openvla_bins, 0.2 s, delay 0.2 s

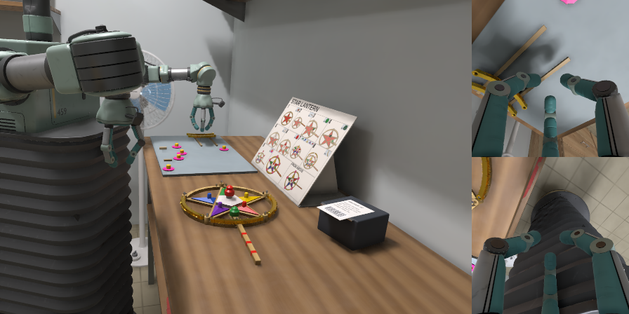R -287 5 883, -6 96 28, -96 2 -29, 31, tips 0 -24 147, 20 12 146, -21 12 146. L -150 -131 1598, -7 96 26, 13 27 -95, 32, tips 0 24 147, 21 -12 146, -21 -12 146. Base. Camera 418, 6 -96 -28

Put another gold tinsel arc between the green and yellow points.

128 128 128 128 128 128 56 128 128 128 128 128 128 128 128 128 126 130 152 131 118 125 57 128 128 128 128 128 128 128 128 128 128 128 128
